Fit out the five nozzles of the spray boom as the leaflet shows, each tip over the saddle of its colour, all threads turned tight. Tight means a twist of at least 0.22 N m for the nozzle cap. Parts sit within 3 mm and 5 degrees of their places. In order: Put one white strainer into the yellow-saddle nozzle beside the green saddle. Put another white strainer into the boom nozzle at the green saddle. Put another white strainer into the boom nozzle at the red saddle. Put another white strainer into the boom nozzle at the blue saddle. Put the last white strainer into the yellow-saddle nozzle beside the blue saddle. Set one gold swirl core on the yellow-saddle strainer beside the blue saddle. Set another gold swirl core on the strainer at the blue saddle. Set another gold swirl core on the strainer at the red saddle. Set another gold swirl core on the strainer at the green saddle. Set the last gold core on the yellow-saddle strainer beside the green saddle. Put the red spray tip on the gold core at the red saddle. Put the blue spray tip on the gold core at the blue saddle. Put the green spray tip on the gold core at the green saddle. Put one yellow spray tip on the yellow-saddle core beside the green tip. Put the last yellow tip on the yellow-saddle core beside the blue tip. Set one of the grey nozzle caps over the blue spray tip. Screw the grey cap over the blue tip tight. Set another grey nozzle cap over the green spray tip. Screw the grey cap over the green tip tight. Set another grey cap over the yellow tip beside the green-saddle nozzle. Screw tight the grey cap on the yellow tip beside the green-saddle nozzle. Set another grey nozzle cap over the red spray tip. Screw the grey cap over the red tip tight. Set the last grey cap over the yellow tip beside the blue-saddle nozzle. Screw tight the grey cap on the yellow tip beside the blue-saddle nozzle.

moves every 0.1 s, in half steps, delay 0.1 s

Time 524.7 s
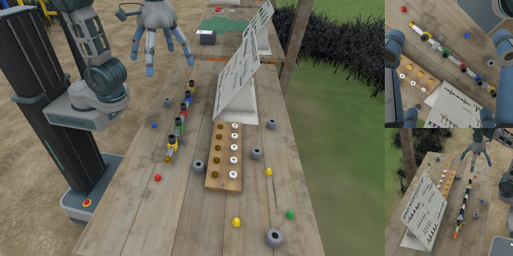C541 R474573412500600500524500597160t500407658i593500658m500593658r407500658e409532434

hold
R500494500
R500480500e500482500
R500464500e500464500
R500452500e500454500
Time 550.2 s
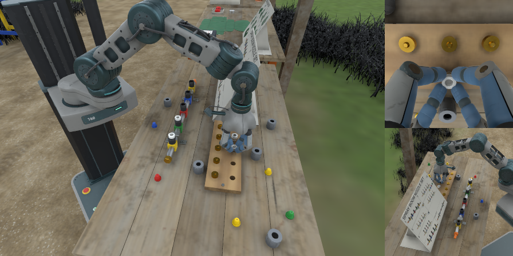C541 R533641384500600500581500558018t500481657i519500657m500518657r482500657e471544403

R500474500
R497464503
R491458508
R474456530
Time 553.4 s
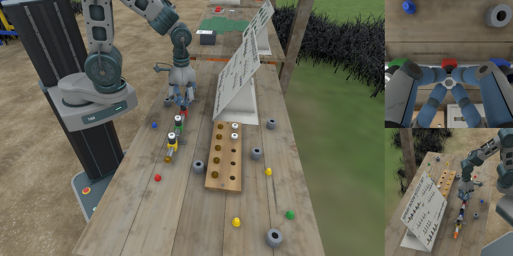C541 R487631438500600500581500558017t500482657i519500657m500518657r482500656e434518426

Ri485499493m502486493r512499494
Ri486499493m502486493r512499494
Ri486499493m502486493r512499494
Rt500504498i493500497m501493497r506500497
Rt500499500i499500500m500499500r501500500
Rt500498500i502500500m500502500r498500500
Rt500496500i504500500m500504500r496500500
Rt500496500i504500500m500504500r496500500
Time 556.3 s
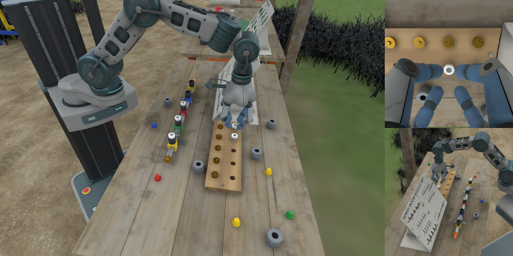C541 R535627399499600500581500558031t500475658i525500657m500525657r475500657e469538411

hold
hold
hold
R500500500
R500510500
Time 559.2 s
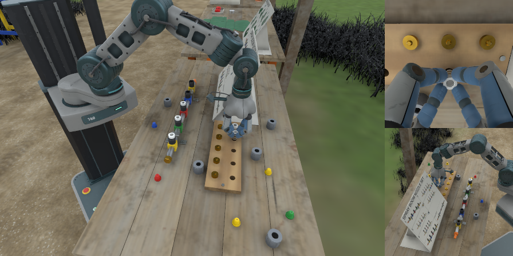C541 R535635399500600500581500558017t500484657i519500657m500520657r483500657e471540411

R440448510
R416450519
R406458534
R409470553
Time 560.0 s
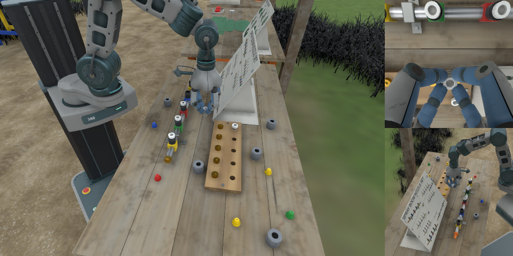C541 R506621420501600500582500558017t500484657i519500657m500520657r483500657e443520420

R457486606i486501492m501483492r513501493
R461488608i486501492m501483492r513501493
R464488608i486501493m501483492r513501493
R466488607i486501493m501483492r513501493
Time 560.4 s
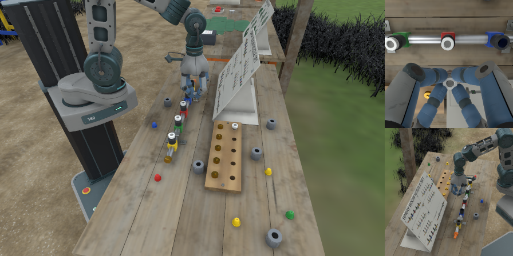C541 R497618442500600500582500558017t500484657i519500656m500520657r483500657e436518428

R469488604i486501493m501483492r513502493e483496543
R473490588i486502493m501483492r513502493
R481494567500500500500i486502493m501483492r513502493
R489496538i486502493m501483491r513502493
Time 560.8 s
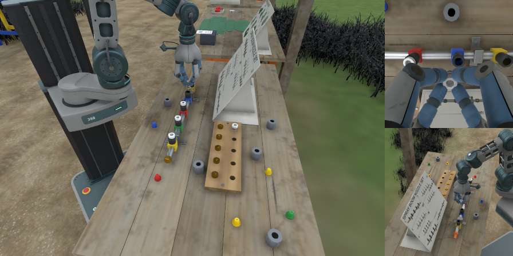C541 R492616460500600500582500558017t500484657i519500656m500520658r483500657e433517435

R495498515i486502493m501483491r513502493
Ri486502493m501483491r513502493
R500500500i486502493m501483492r513502493
Ri486502493m501483492r513502493
R500504500i486502493m501483492r513502493
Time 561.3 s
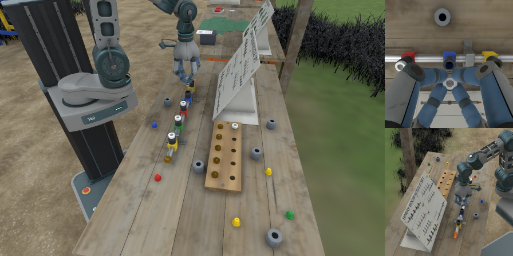C541 R491616462500600500582500558017t500484657i519500656m500520657r483500657e433517436

R499520499i486502493m501483491r513502493
R499536499i486502493m501483491r513502493
R499542499i486502493m501483491r513502493
R499538499i486502493m501483491r513502493
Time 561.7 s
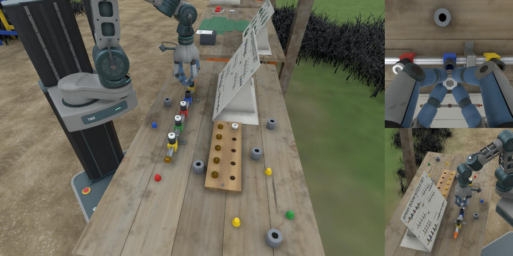C541 R491621462500600500582500558017t500484657i519500656m500520657r483500657e436518438

R499534499i486502493m501483491r513502493
R499530499i486502493m501483491r513502493
R500528500i486502493m501483491r513502493
R500524500t500509495i486502493m501483491r513502493
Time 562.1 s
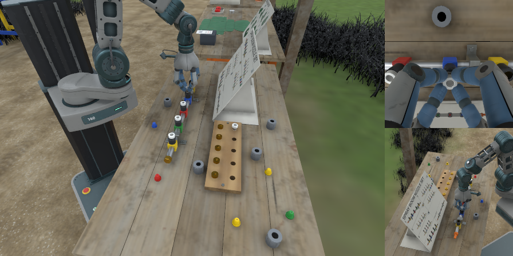C541 R491628462500600500582500558017t500484657i519500656m500520657r483500657e438518439

R500514500i486502493m501483491r513503493
Ri486503493m501483491r513503493
R499502499i486503493m501483492r513503494
Ri486503493m501483492r513503494
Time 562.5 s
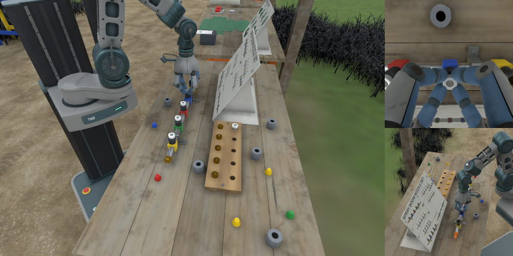C541 R491631462500600500582500558017t500484657i519500656m500520657r483500657e440519440

Rt500509496i486503493m502483492r513503494
Rt500505498i493501497m501491496r506501497
Rt500499500i501500500m500500499r500500499
Rt500498500i502500500m500502500r498500500
Rt500496500i504500500m500504500r496500500
Rt500492500i506500500m500506500r494500500
Ri507500500m500506500r494500500
Ri502500500m500504500
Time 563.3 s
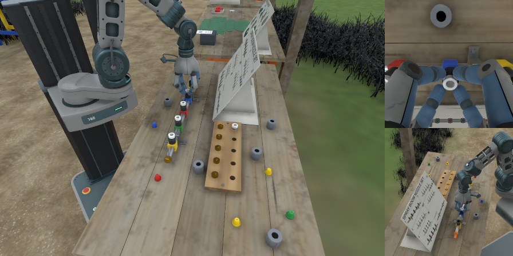C541 R491631462500600500582500558029t500477657i524500657m500525657r478500657e440519440

Rt500499500m500499500
R501490499i499500500m500498500
R504474493i500500501
R509462475
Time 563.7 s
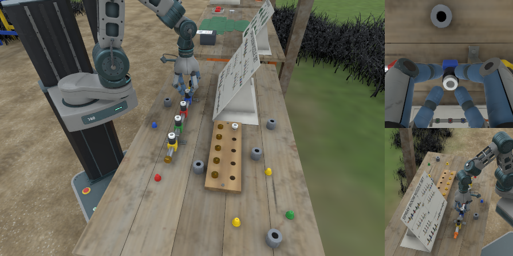C541 R491630462500600500581500558032t500475657i525500657m500526657r475500657e439519439

R517458451500498500500
R526466426
R532478409501496501500
R535488401503496500500
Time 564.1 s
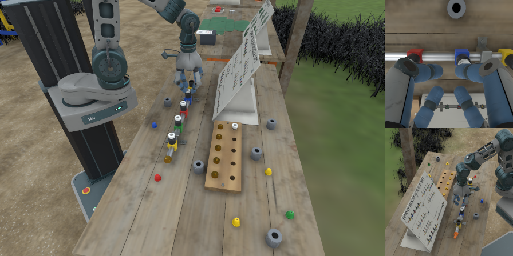C541 R495622450500600500581500559032t500475657i526500658m500525657r475500657e437518432

R536492398506498500500
R538494401506498500500
R542496402506496500500
R551500405506496500500
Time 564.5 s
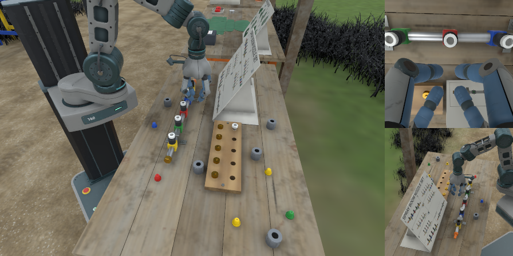C541 R503620430500600504579498561032t500475657i526500658m500525657r475500657e442520422

R559504411506498500500
R573510426504498499500
R587516443506498497500
R593520465
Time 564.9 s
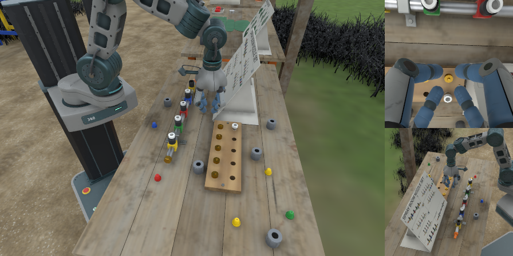C541 R517622413499600508578496562032t500475657i526500658m500525657r475500657e455527414

R595522482501500499500
R584520498501500499500
R562518505
R537510504
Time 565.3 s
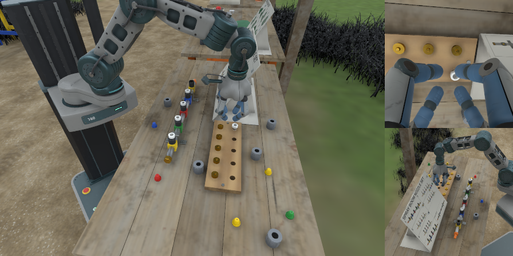C541 R533625409499599510578495563032t500475657i526500658m500525657r475500657e467536412

R515504505
hold
hold
hold
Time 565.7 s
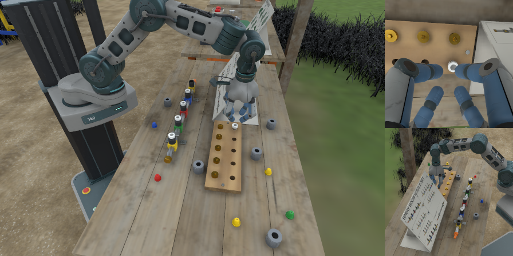C541 R538627410499599510578494563032t500475657i526500658m500525657r475500657e471539413

R501516504
R502536511
R502554517
R501560516
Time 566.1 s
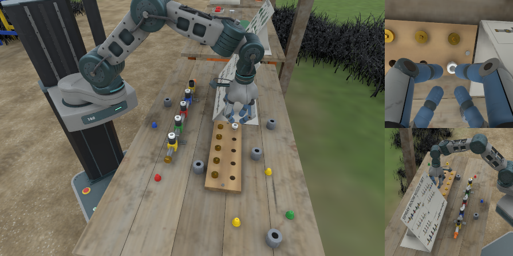C541 R538632411500599510578494563032t500475657i526500658m500525657r475500657e473541413

R500552511
R500536506
R500516503
hold
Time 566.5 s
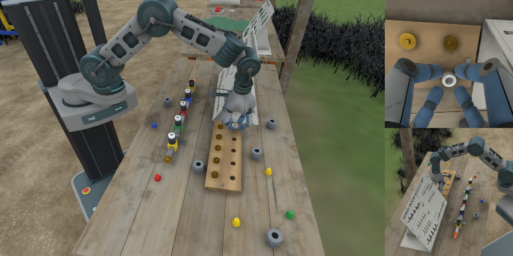C541 R538641414499599510578494563032t500475657i526500658m500525657r475500657e475544414

R500500500
hold
hold
Rt500505500i495500500m500496500r504500500
hold
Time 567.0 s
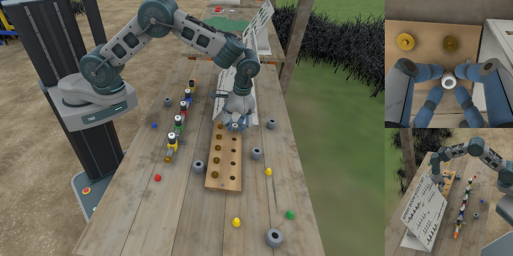C541 R538641414500599510578494563030t500476657i525500658m500525657r475500657e475544414

Rt500505500i495500500m500496500
Rt500505500i494500500m500496500r504500500
Rt500505500i495500500m500496500r504500500
Rt500503500i494500500m500495500r504500500
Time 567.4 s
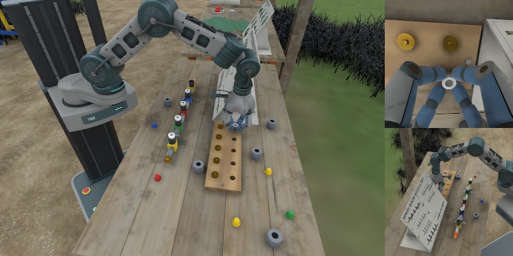C541 R538641414500599510578494563020t500482658i519500658m500520658r480500657e475544414

Rt500499500i500500499m500501500r501500501
Rt500505498i493500496m500494497r505500498
Rt500509495i487500493m500488494r510500494
Rt500512495i483500492m500484492r515500492
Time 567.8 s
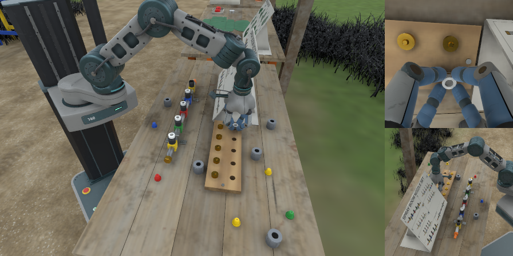C541 R538641414500599510578494563018t500482658i518500658m500520657r481500658e475544414

R500494500t500510495
R500482500t500508496i487500494m500487494r511500494
R499468499
R493460498
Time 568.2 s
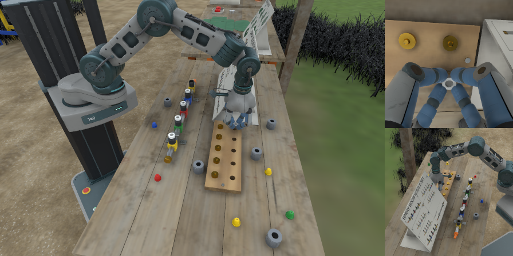C541 R538638414500599510578494563016t500484657i517500657m500519657r482500656e474542414

R476454495r511500495
R448450489
R424448489
R408450499t500509496i486500493m500486493r513500494
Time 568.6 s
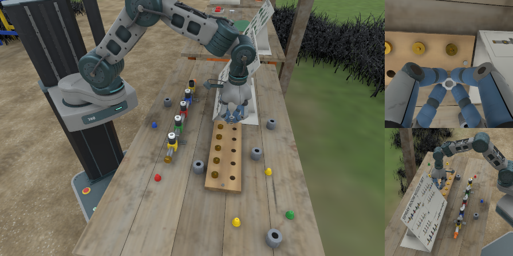C541 R529628412500600510578494562016t500484657i517500657m500519657r482500657e464533413

R407456521i485500492r514500493
R412462544
R422468566
R433474580
